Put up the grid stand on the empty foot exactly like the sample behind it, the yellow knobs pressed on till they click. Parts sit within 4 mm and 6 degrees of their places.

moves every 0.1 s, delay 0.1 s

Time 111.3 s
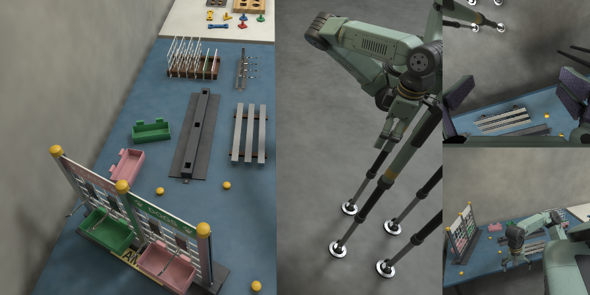C548 R616657403500600500453500412120e581621482

hold
R500497500
R500490500e500491500
R500483500e500483500
R500482500e499480500
R500486500e499484500
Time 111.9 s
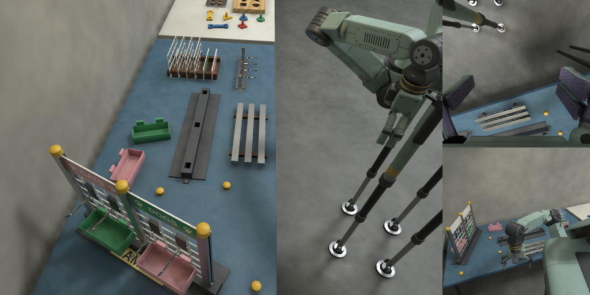C548 R616652403500600500453500412120e581618482

Re500491500
hold
hold
hold
R500499500
R499500501500500500460
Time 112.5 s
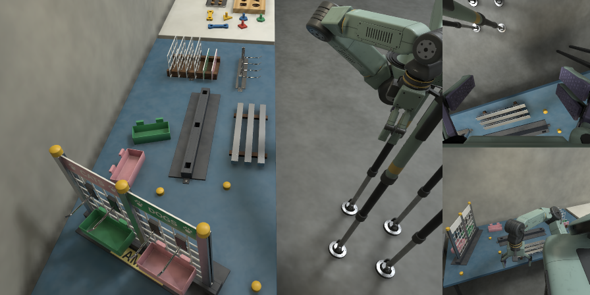C548 R616649403500600500453500412120e581613482

R491504508499503500460e490516506
R481509517497507500460e485527518
R472514526496511500460e489528536
R466516531495514500460e496527549
R464517533495515500460e505523558
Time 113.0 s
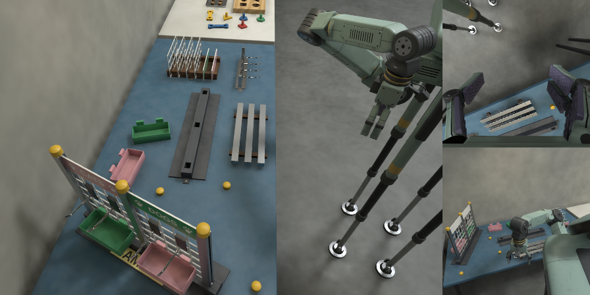C548 R605654413499600494440495420089e577625496

R463518534495515499460e510524557
R464518533495514499460
R462518534495514499460e516527551
R463517534495514499466e522522548
R465517532495514499500e530512546
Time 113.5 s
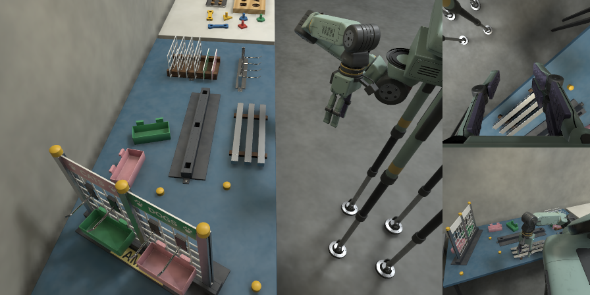C548 R587663430499599485423489438048e582637519

R470515527496513499500e528508537
R477511522497510499500
R487505512498505500500
hold
R500500500
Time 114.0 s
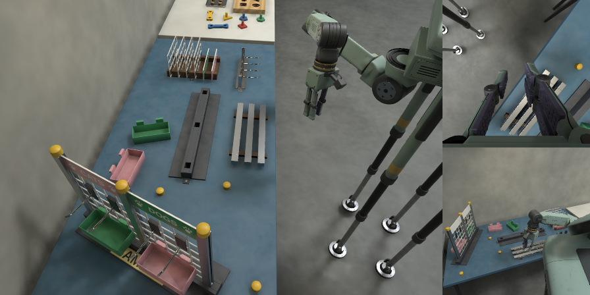C548 R576669441498598478413487453028e593643536

hold
hold
B504498508
B510493522
B518488538
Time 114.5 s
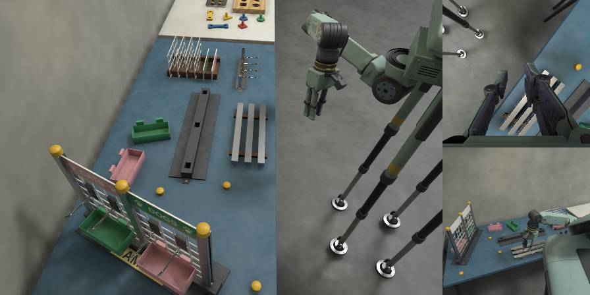C548 R575669439498598479414487450028e590643535

B526484552
B531482561
B532482566
R500500500500501500500 B532482566
B529483561
